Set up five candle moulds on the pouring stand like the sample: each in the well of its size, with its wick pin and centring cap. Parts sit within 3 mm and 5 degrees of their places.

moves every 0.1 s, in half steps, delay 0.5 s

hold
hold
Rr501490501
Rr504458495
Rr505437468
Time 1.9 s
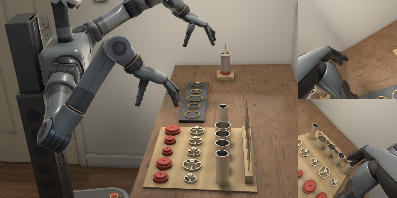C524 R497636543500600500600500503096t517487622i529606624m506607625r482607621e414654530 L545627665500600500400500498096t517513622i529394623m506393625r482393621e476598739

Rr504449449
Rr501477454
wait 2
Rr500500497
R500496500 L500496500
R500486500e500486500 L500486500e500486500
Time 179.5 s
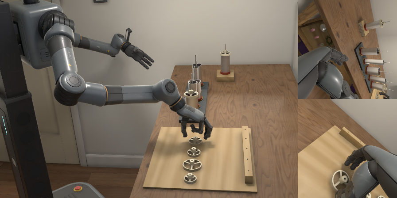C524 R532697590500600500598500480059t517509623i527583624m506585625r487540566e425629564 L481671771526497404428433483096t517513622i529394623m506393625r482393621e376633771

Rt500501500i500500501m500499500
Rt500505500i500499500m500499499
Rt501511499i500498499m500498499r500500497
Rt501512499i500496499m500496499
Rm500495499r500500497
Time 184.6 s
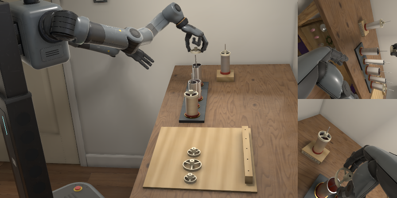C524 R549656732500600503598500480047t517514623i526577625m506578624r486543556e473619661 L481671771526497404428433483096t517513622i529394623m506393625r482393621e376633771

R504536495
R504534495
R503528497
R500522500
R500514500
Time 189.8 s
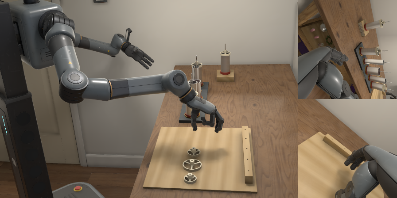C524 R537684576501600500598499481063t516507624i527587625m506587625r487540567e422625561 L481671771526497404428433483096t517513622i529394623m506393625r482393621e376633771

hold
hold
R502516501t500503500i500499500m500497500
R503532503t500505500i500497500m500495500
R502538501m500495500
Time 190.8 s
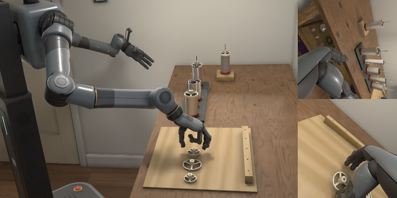C524 R528697570500600500598500481058t516510624i527585625m506583625r487540567e417629562 L481671771526497404428433483096t517513622i529394623m506393625r482393621e376633771

Ri500495500m500495500
Rt501500500i499494500m500499500
Ri499494500m500501500
Ri499493500
R497504500i499493500
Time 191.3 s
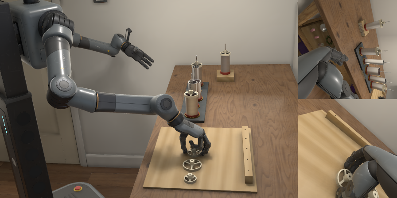C524 R528701570500600500598500481048t516514624i527580625m506576625r487540567e417631563 L481671771526497404428433483096t517513622i529394623m506393625r482393621e376633771

Ri499492499
Rt500503500i500495499m500498499
R497504500500500503500t500508499i500494498m500496499r500500498
Rt500512499i500494499m500494499r500500497
Rt501512499i499493499m500495499
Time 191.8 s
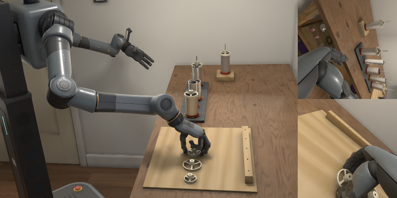C524 R529701570501600500598499481045t517513624i526574626m506575625r487540567e417631563 L481671771526497404428433483096t517513622i529394623m506393625r482393621e376633771

R500500500t501512499i499492499m500495499r500500497
R506488505r500500497
R520474514t501510499i499493499r500500497
R541464529t501508499i500494499m500496499r500500497
R561462543r500500497
R569464557
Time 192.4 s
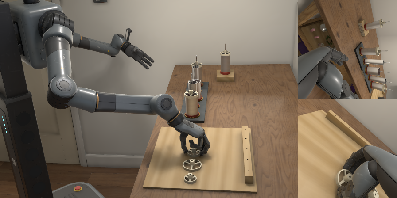C524 R528701570500600500598500480041t517515624i526572625m506574625r487540564e417631563 L481671771526497404428433483096t517513622i529394623m506393625r482393621e376633771

R567464566r500501498
R554460576e562500523
R542456584e552498522
R531454588t501510499r500501499
R523454592t501511499
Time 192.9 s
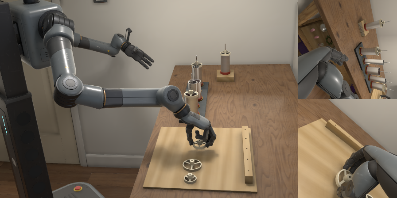C524 R538693578500600500598500480042t517514624i526572625m506573625r487540559e429631566 L481671771526497404428433483096t517513622i529394623m506393625r482393621e376633771

R516456594t501512499i499493499m500495499r500501499
R513456594
R510456594
R509456593
R507456594
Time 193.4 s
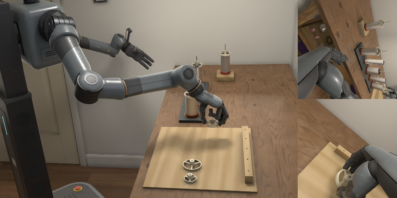C524 R551682600500600500598500481042t517514624i526572625m506573625r487542557e443632573 L481671771526497404428433483096t517513622i529394623m506393625r482393621e376633771

R506456593
R500456594e545496543
R492456595
R480456593
R468460588
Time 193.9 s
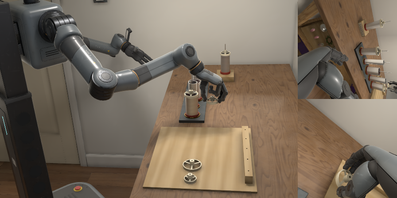C524 R554670625500600500598500480041t517515624i526572625m506573625r486542557e454633583 L481671771526497404428433483096t517513622i529394623m506393625r482393621e376633771

R459466575
R453474563
R455482551
R461490543t502510499i500494499m500496499
R472500531t502509499e502502510
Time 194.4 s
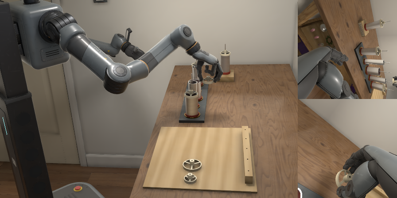C524 R551659651500600500598500481041t517515624i526572625m506573625r486542556e464633595 L481671771526497404428433483096t517513622i529394623m506393625r482393621e376633771

R481506520i500495499m500497499
R490506509t501509499
hold
hold
hold
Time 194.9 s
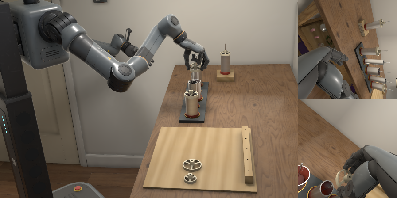C524 R540653666500600500598500481041t517515624i526572625m506573625r486542556e466635600 L481671771526497404428433483096t517513622i529394623m506393625r482393621e376633771

R500508503
R498514506503502500500
R499522504
R499526502
R500530500
R501534498
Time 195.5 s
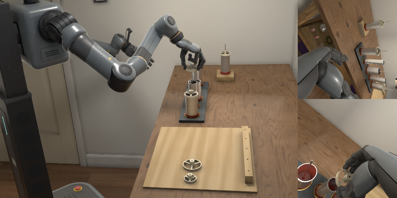C524 R538654668500600500598500481042t518515624i526572625m506573625r486542556e465636601 L481671771526497404428433483096t517513622i529394623m506393625r482393621e376633771

R504540495
R505544494
R504536495
R501526498t499509499
R500514500
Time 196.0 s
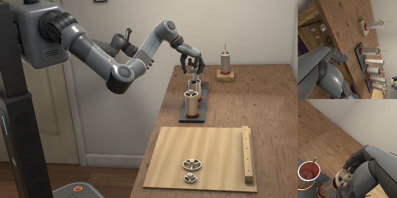C524 R538661669500600501598501480042t518515624i526572625m506573625r486542556e463638601 L481671771526497404428433483096t517513622i529394623m506393625r482393621e376633771

R498508499
R500504500
hold
Rt502510499i500494499m500496499
Rt502512499m500495499
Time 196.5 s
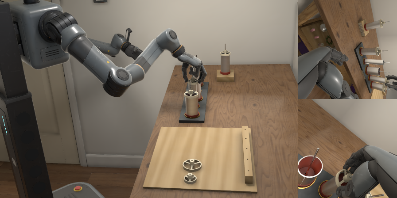C524 R539671668500600501598501480041t517515624i526572625m506573625r486542556e461640600 L481671771526497404428433483096t517513622i529394623m506393625r482393621e376633771

Rt501509499i500495499m500496499
R498502499t500503500i500498500m500499500
Rt499499500i500501500m500501500
R500500500t500499500i500502500m500502500
R500496500t500498500i500502500m500502500
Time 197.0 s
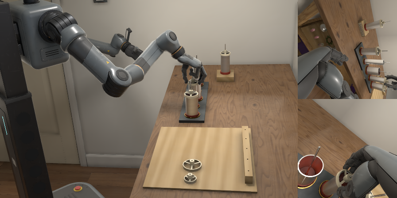C524 R539671668500600502598500480041t517515624i526572625m506573624r486542556e461640600 L481671771526497404428433483096t517513622i529394623m506393625r482393621e376633771

R500478500t500498500i500502500m500503500
R501458496t500495500i501506500m500506500r500499502
R496448476t500491500i501514499m500511500r500499505e507482480
R492454450t500487500i502517499m500515500r500499505
R490480421i501514500m500513500r500499506
R488506402t501495500i501507500r500499505
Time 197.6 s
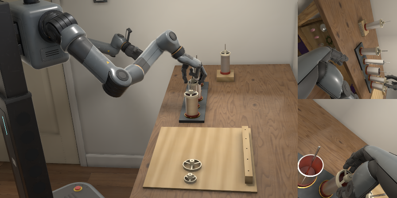C524 R539670668500600501598501480046t516512624i526574625m506575624r486542556e461640600 L481671771526497404428433483096t517513622i529394623m506393625r482393621e376633771

R487522393t501500500r500499504
R487526393497500500500
R486530395r500500501
R486530398
R485532396
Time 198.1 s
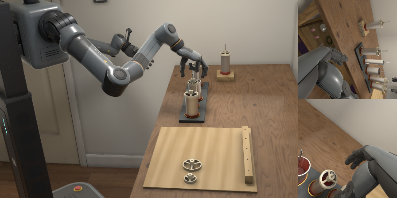C524 R537661655500600501598500480078t516499624i528593625m506592625r487541563e456637588 L481671771526497404428433483096t517513622i529394623m506393625r482393621e376633771

R486532395e433484455
R488532396e437482460
R486532398
R486532398
R486532395
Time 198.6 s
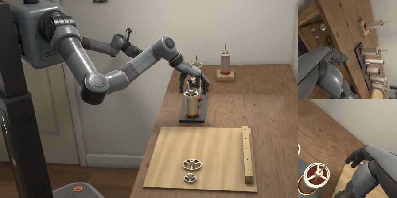C524 R534669626500600501598500480078t517499624i528594625m506594625r487540566e438634572 L481671771526497404428433483096t517513622i529394623m506393625r482393621e376633771

R486532395
R485534396
R486532398
R488530399e473480485
R488530402
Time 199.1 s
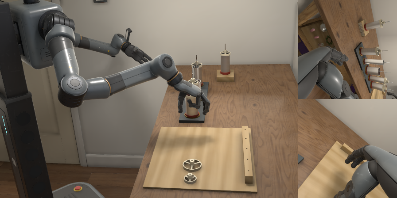C524 R530677598500600501598500480078t517499624i528594625m506594625r487540566e422630564 L481671771526497404428433483096t517513622i529394623m506393625r482393621e376633771

R487528409
R489524423
R491520435
R492514450
R494510464
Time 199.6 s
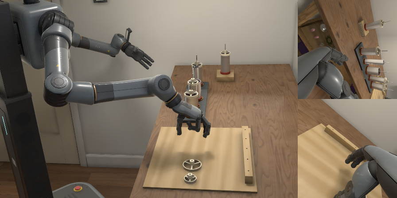C524 R527686570500600501598500480078t517499624i528594625m506594625r487540566e414626560 L481671771526497404428433483096t517513622i529394623m506393625r482393621e376633771

R498506480
hold
hold
hold
R499500502500498500500
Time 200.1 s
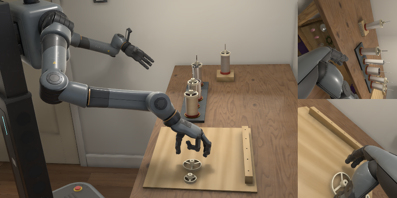C524 R524692551500600501598500480078t517499624i528594625m506594625r487540566e413623558 L481671771526497404428433483096t517513622i529394623m506393625r482393621e376633771

R499502502t500502500i500498500m500497500
R500514500t500504500i500496500m500495500
R502530501i500495500m500495500
R502536501t500504500i500495500m500495500
R500532500t500504500i500495500m500495500
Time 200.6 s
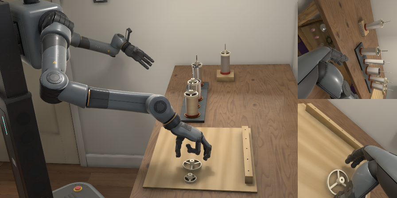C524 R524692550500600501598500480078t517499624i528594625m506594625r487540566e413623558 L481671771526497404428433483096t517513622i529394623m506393625r482393621e376633771

R500522500i500495500m500495500
R500514500t500504500i500495500m500495500
R500506500t500504500i500495500m500495500
Rt500499500i500495500m500501500
Rt500502500i500499500m500499500
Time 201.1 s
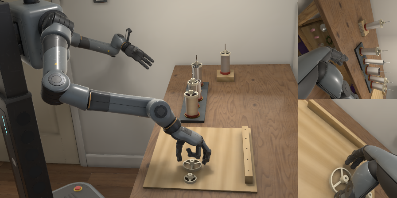C524 R524698550500600501598500481067t517504624i527588625m506588625r487540566e414627560 L481671771526497404428433483096t517513622i529394623m506393625r482393621e376633771

Rt500507500i500498500m500497500r500500499
Rt500512500i500497500m500495500r500500497
R500502500i500496500m500495499
Rt501511500i500494500m500493499r500500497
Rr500500497
hold
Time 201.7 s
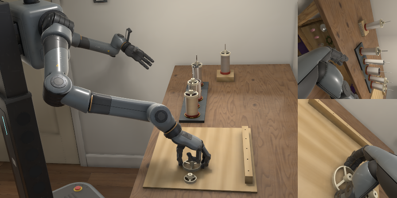C524 R524701550500600500598500481061t517506624i527582625m506584625r487540566e415628561 L481671771526497404428433483096t517513622i529394623m506393625r482393621e376633771

Rr500500497
R500500500
R509488505r500501497
R523474514
R547466531
R565470546r500501499
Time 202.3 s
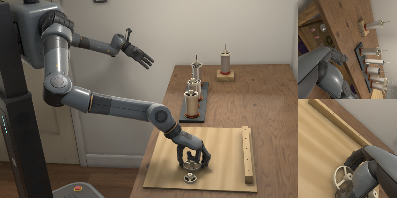C524 R525701550500600500598500481058t517508624i527582625m506583625r487540561e415628561 L481671771526497404428433483096t517513622i529394623m506393625r482393621e376633771

R574472561
R569470573e560506519
R556468583e550504518
R542466590
R532466596
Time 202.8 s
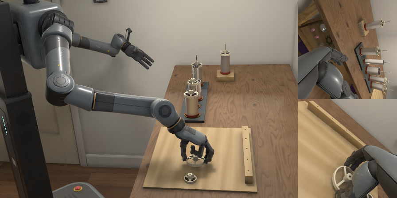C524 R531696555500600501598500481058t517508624i527582625m506583625r487541558e422628562 L481671771526497404428433483096t517513622i529394623m506393625r482393621e376633771

R523466600
R518466601
R515466601
R512468601
R512466601
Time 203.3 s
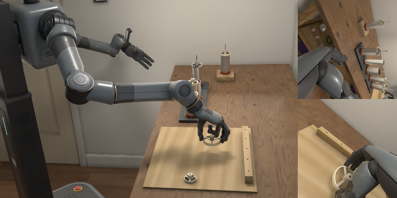C524 R547687577500600500598500481058t517508624i527581625m506583625r487542557e435630567 L481671771526497404428433483096t517513622i529394623m506393625r482393621e376633771

R512466601
R512466601
R514466602e549500541
R514466602
R514466600
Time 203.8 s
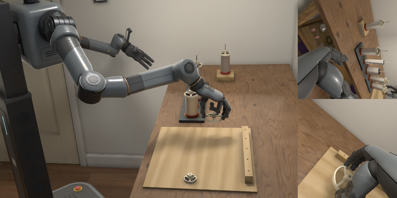C524 R551679604500600500598500481058t517508624i527581625m506583625r487542557e444633575 L481671771526497404428433483096t517513622i529394623m506393625r482393621e376633771

R512468601
R512466601
R509466601
R502466601
R497466601
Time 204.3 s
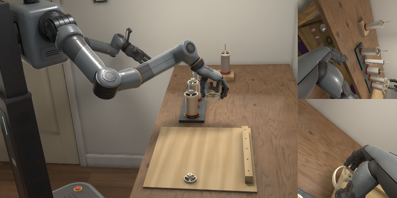C524 R555669632500600500598500481058t517508624i527581625m506583625r487542557e458634587 L481671771526497404428433483096t517513622i529394623m506393625r482393621e376633771

R485468599
R473470595e524494556
R461474585
R454478571
R454486558
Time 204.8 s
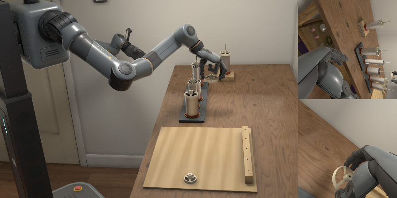C524 R557660659500600500598500481058t517508624i527581625m506583625r487542557e469634605 L481671771526497404428433483096t517513622i529394623m506393625r482393621e376633771

R460494545
R470504533
R481510523
R491506511
hold
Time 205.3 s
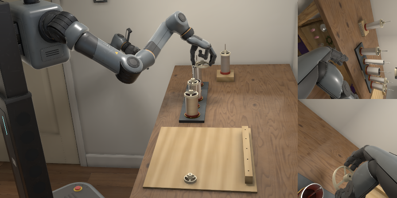C524 R548653682500600500598500481058t517508624i527581625m506583625r487542557e472634618 L481671771526497404428433483096t517513622i529394623m506393625r482393621e376633771

hold
R500508503503500497500
R503514505502502494500
R503522505
R502526501501502498500
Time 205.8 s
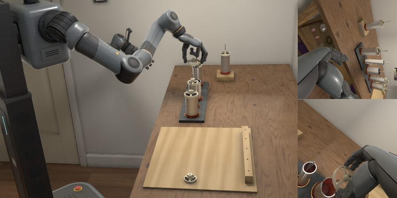C524 R542654689500600500598500481058t517508624i527581625m506583625r487542557e471635621 L481671771526497404428433483096t517513622i529394623m506393625r482393621e376633771

R500532500
R498534499
R500542497e492508491
R498554496500502500500e491510490
R497560495
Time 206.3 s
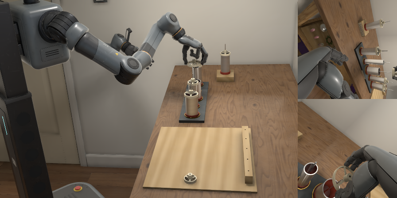C524 R543658690502600502598498480058t517508624i527581625m506583625r487542557e470637621 L481671771526497404428433483096t517513622i529394623m506393625r482393621e376633771

R497556497
R498542499
R500526500
R498514499
R498510499
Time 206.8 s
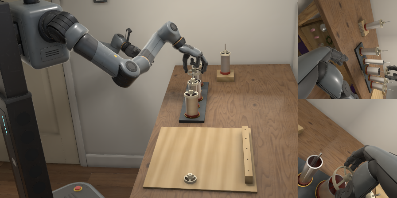C524 R542670689502600502598498478058t517508624i527581625m506583625r487542557e467640619 L481671771526497404428433483096t517513622i529394623m506393625r482393621e376633771

hold
hold
hold
Rt501508500i500497500m500496500r500501499
R500502500t500503500i500499500m500499500r500501500
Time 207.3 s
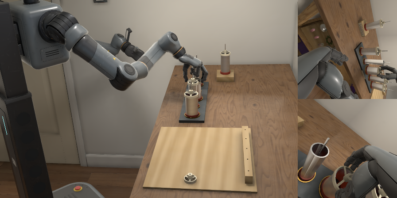C524 R542678689503600502598498478058t517508624i527581625m506582625r487542557e466642619 L481671771526497404428433483096t517513622i529394623m506393625r482393621e376633771

R500500500t500499500i500501500m500501500r500499500
R500496500t500499500i500501500m500501500r500499501
R500478500t500498500i500502500m500502500
R500454500t500498500i500502500m500502500
R500426500t500494500i501507500m500507500r500500501
R499412494i501508500m500507500r500499505e521476497
R495424462t500497500r500498506
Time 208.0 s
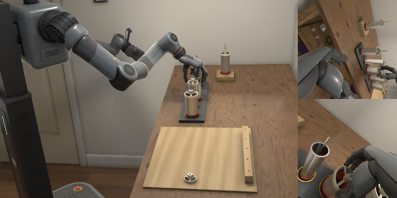C524 R542678689502600502598498478061t517506624i527583625m506584625r487542557e466642619 L481671771526497404428433483096t517513622i529394623m506393625r482393621e376633771

R490448424499500502500t500501500r500499506
R486478400t500501500r500500504
R486502392r500500503
R487516390
R487520393
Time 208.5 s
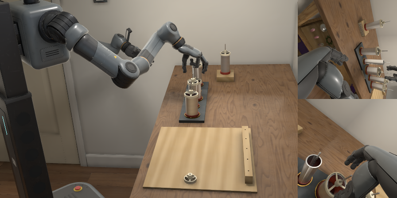C524 R542662688503600502598498478074t517500624i528591625m506591625r487541560e469638616 L481671771526497404428433483096t517513622i529394623m506393625r482393621e376633771

R484524394499500502500
R483526392e441490420
R486526392499500502500
R486528392
R484528394
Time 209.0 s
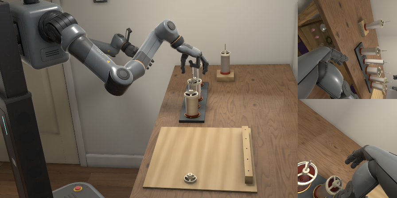C524 R539659660502600502598498478074t517501624i528592625m506592625r487540566e458639594 L481671771526497404428433483096t517513622i529394623m506393625r482393621e376633771

R484528394499500502500
R486526395
R484528394
R484528394
R484528394499498502500e443480471
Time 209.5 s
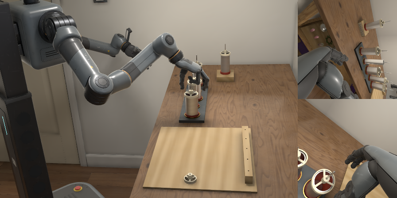C524 R534667631501600502598499479074t517501624i528592625m506592625r487540566e440636575 L481671771526497404428433483096t517513622i529394623m506393625r482393621e376633771

R484526394e449476473
R484526394e454480480
R484528394e459484484
R484528394e465484486
R486526395e472482487
